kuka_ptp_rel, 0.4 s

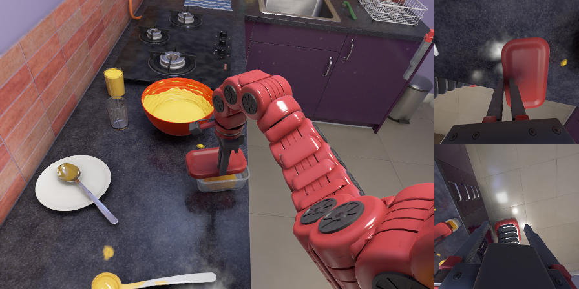R joints 40 34 -29 5 13 -39 41, 665 -121 389, -1 0 -100, -31 -95 0, 80. L joints 50 10 -28 19 -50 -37 -110, 547 346 115, -1 -1 -100, 95 32 -1, 11. Torso joints 884. Camera 3 393 743, 71 -3 -70, 5 -99 10

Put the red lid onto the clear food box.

R: PTP_REL {A1 0.28, A2 -0.16, A3 -0.23, A4 0.02, A5 -0.41, A6 0.09, A7 -0.01}
L: PTP_REL {A1 2.26, A2 -0.47, A3 -1.69, A4 -0.92, A5 -2.45, A6 0.97, A7 -0.15}
L: GRIP(8.6)
SET_torso({t1 3.2})
